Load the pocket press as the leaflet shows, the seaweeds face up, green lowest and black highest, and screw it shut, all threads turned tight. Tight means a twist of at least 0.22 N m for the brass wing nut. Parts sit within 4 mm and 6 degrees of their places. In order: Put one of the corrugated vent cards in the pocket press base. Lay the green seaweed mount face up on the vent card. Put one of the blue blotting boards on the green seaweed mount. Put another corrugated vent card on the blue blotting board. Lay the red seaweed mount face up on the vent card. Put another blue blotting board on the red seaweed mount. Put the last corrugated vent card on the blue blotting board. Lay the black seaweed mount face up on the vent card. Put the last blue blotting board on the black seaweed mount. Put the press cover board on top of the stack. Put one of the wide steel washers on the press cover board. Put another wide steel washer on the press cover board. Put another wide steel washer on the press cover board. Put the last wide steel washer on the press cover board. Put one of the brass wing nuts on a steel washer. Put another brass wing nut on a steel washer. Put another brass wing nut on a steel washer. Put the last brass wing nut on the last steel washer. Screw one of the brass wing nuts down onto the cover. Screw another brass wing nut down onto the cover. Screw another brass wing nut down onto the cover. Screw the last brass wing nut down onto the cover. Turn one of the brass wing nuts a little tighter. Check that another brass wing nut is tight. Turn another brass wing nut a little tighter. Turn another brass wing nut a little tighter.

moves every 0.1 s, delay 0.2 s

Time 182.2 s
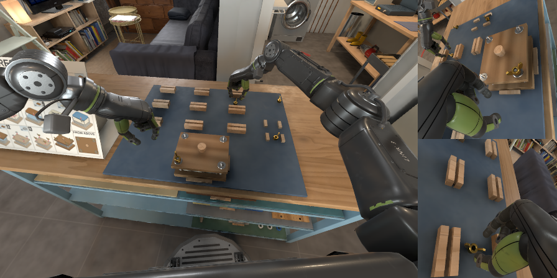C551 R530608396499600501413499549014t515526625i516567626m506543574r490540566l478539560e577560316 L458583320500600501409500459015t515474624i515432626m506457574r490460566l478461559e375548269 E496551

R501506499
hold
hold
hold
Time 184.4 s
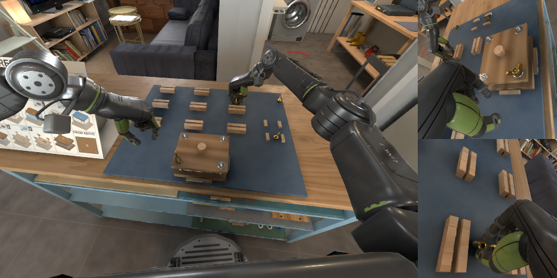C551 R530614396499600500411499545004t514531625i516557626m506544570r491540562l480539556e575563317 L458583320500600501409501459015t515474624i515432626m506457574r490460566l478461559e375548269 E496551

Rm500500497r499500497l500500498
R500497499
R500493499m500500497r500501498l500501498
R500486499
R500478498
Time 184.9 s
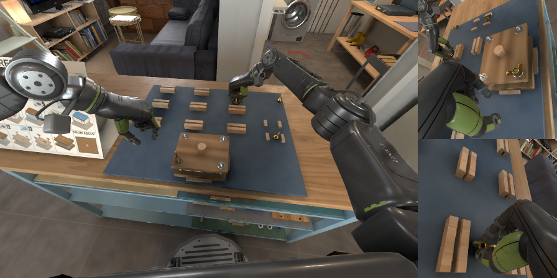C551 R530614396499600500410499545004t514531625i516557626m506544567r490540559l479539553e575563317 L458583320500600501409501459015t515474624i515432626m506457574r490460566l478461559e375548269 E496551

R498474490500501501500t503514496m500501498r499501499l500501499
R494474476500502501500
R491478464500503500500
R489481457500503500500r500501499l500501500e538493484
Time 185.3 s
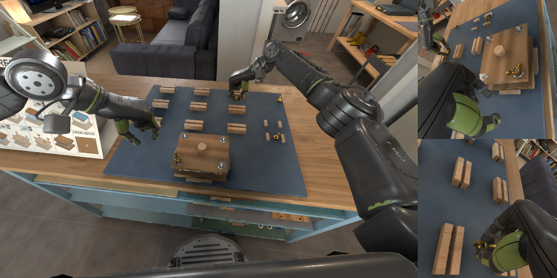C551 R529606395498600500411498545004t514531625i516557626m506544564r490541557l479540552e578560316 L458583320500600501409501459015t515474624i515432626m506457574r490460566l478461559e376548269 E496551

R487484453500503500500
R486486451500503500500
R485486451500504501500
R485485452500504501500
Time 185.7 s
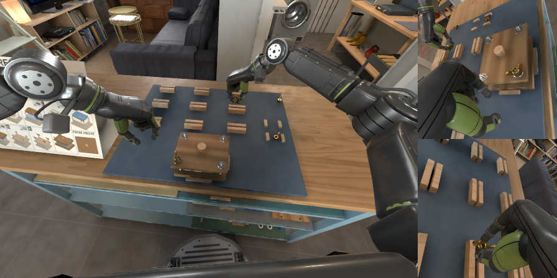C551 R524597375499600501413498550005t515531625i516557626m506545563r490542556l478542551e597557308 L458582320500600501409501459015t515474624i515432626m506457574r490460566l478461559e375548269 E496551

R486485452499503500500
R486485452499503500500
R486486453499504501500
R487486454500504501500e507488495
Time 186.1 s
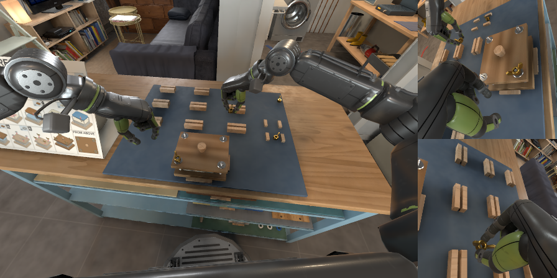C551 R519592357498600502416498554005t515531625i516557626m506545563r490542556l478542551e603555304 L458582320500600501409501459015t515474624i515432626m506457574r490460566l478461559e375548269 E496551

R489489461500503500500e503489498
R492496472
R495500483499501500500
hold
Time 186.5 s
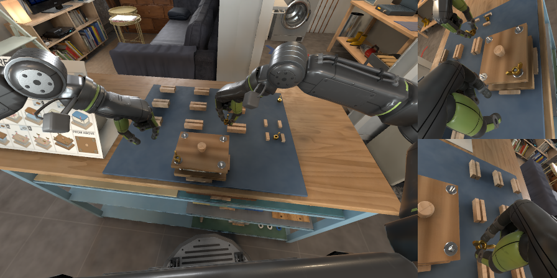C551 R513586337498600502419497558005t515531625i516557626m506545563r490542556l478542551e606550302 L458582320500600501409501459015t515474624i515432626m506457574r490460566l478461559e375548269 E496551

hold
hold
hold
R500504496
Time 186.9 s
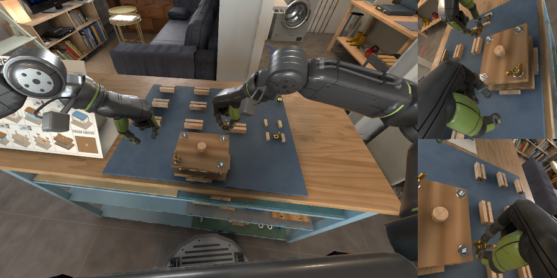C551 R512586335498600501419498559005t515531625i516557626m506545563r490542556l478542551e606550302 L458582320500600501409501459015t515474624i515432626m506457574r490460566l478461559e375548269 E496551

R500509493
R500511491
R500510493
R500507496
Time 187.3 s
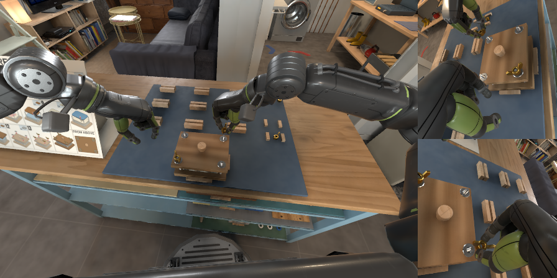C551 R512589333498600501419498559005t515531625i516557626m506545563r490542556l478542551e606551302 L458582320500600501409501459015t515474624i515432626m506457574r490460566l478461559e375548269 E496551

R500505500
R500503501
R500502501
hold
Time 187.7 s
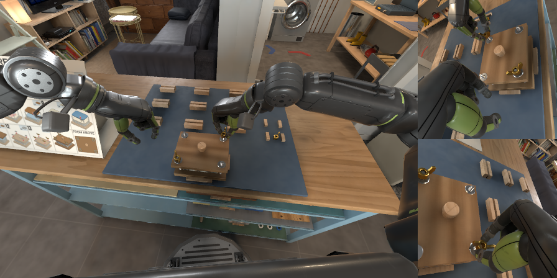C551 R512592332498600501419498559005t515531625i516557626m506545563r490542556l478542551e606553302 L458582320500600501409501459015t515474624i515432626m506457574r490460566l478461559e375548269 E496551

R501501500
hold
R500502499
R500502499
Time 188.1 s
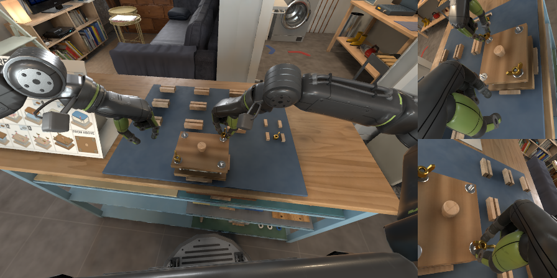C551 R512593333498600501419498559005t515531625i516557626m506545563r490542556l478542551e606554302 L458582320500600501409501459015t515474624i515432626m506457574r490460566l478461559e375548269 E496551

R500502499
hold
hold
hold
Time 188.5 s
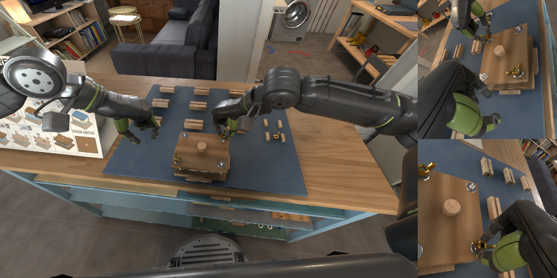C551 R512594333498600501419498559005t515531625i516557626m506545563r490542556l478542551e606554302 L458582320500600501409500459015t515474624i515432626m506457574r490460566l478461559e375548269 E496551

R500500499
Rt502511497i501491497
R500500499t501504499i501497499
Rt500499500i500501500
Rt500497500i500503500
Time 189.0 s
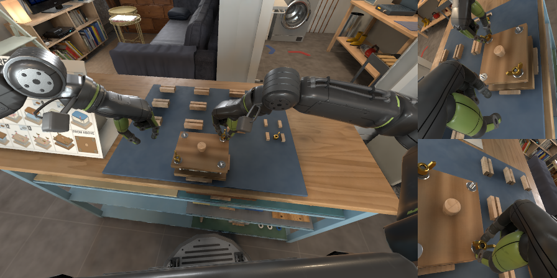C551 R512595333498600501419498559006t515530625i516557626m506545563r490542556l478542551e606555301 L458582320500600501409500459015t515474624i515432626m506457574r490460566l478461559e375548269 E496551

Rt500495500i499505500
Rt501492499i499512499m500498503r500499502l501498502
Rt500496500i499509500m500498505r500498506l501497503
Rt500500499m500499508r500500505l500498505
Rt500502500i500501500r500499503
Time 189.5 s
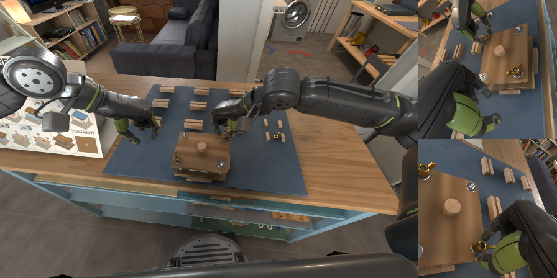C551 R511595333498600501419498559013t515525625i515563626m507544564r490542557l478541552e606555301 L458582320500600501409501459015t515474624i515432626m506457574r490460566l478461559e375548269 E496551

Rt500502500i500499500m500500504r500500502l500500503
Rm500500502r500500502l501499502
Rm500500502r500500502l501500502
Rr500500502
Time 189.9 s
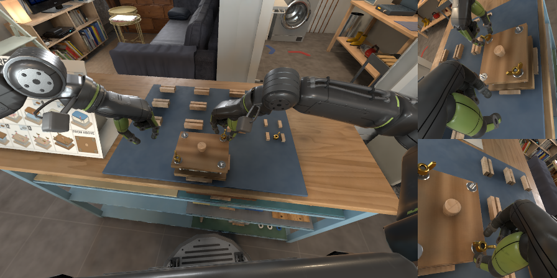C551 R512595333498600501419498559015t515525625i515568626m507543572r490541563l478539557e606555301 L458582320500600501409501459015t515474624i515432626m506457574r490460566l478461559e375548269 E496551

Rm500501502r500500502l500500501
Rr500500502l500500501
R501498499l500500501
R501490499
R502482500
R507481507500502500500
R516486515500504500500
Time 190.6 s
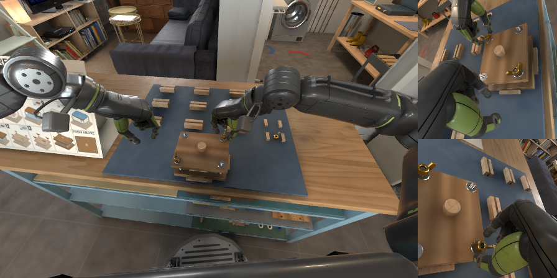C551 R512593332498600501419498559015t515525625i515568626m507544574r490541566l479539559e606554301 L458582320500600501409500459015t515474624i515432626m506457574r490460566l478461559e375548269 E496551

R526495525500505500500
R534502533500505500500
R538505537500505500500e512501488
R538505536500505500500
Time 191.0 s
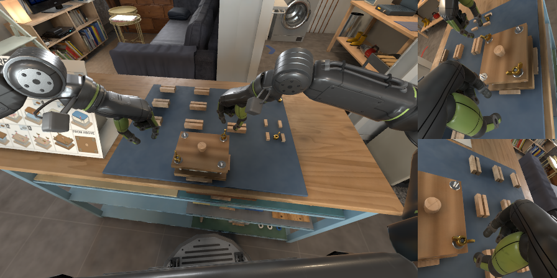C551 R518588339498600501422498563015t515525625i515568626m507544574r490541566l479539559e609552299 L458582320500600501409501459015t515474624i515432626m506457574r490460566l478461559e376548269 E496551

R537506536501505500500
R537506536501505500500
R537505537500505500500
R537505537500506500500
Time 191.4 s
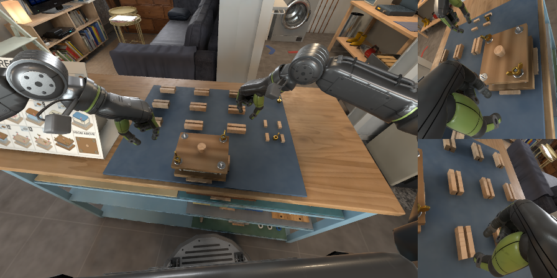C551 R534592355498600501427498568015t515525625i515568626m507544574r490541566l478539559e613554295 L458583320500600501409500459015t515474624i515432626m506457574r490460566l478461559e375548269 E496551

R537505537501506500500
R536505536501506499500
R536505536500506499500e492499508
R536505536500505500500
